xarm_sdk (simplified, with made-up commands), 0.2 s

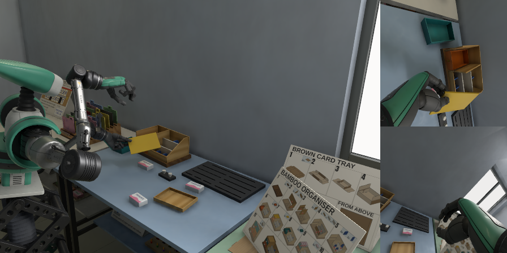R 399 -268 1255, 50 0 -87, 87 1 50, 18, tips 15 30 124, 24 63 125, 7 63 125, -10 41 66, -21 39 59. L 551 137 910, 85 -52 -12, -25 -59 77, 0, tips 15 -40 125, 23 -55 125, 6 -54 126, -10 -43 56, -22 -41 51. Base. Camera -57 -1499 1605, 49 81 -33, 86 -51 1
right.set_servo_cartesian([399.4, -267.5, 1254.8, 150.0, 0.2, 90.3])
right.set_gripper_position(161)
right.move_thumb(15.0, 30.2, 124.3)
right.move_index(23.5, 63.5, 125.0)
right.move_middle(6.7, 63.3, 125.4)
right.move_ring(-9.8, 40.5, 65.7)
right.move_little(-21.4, 38.7, 59.3)
left.set_servo_cartesian([550.8, 137.3, 909.9, 98.8, -38.8, 53.2])
left.set_gripper_position(0)
left.move_thumb(15.0, -40.4, 124.6)
left.move_index(23.2, -55.2, 125.3)
left.move_middle(5.8, -53.9, 125.7)
left.move_ring(-10.4, -43.1, 55.6)
left.move_little(-21.9, -41.4, 50.8)
base.move(0.0, 0.0, 0.0)

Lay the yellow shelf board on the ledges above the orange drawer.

right.set_servo_cartesian([399.5, -267.8, 1254.8, 150.0, 0.2, 90.3])
right.set_gripper_position(163)
right.move_thumb(15.3, 30.9, 124.4)
right.move_middle(6.7, 62.7, 125.4)
right.move_ring(-9.8, 40.6, 65.5)
right.move_little(-21.2, 38.6, 59.3)
left.set_servo_cartesian([531.2, 164.6, 909.1, 100.0, -31.3, 61.0])
left.set_gripper_position(4)
left.move_thumb(16.4, -66.4, 112.6)
left.move_index(21.0, -43.3, 120.0)
left.move_middle(5.1, -40.8, 118.7)
left.move_ring(-10.6, -43.4, 55.4)
left.move_little(-21.4, -41.4, 50.7)
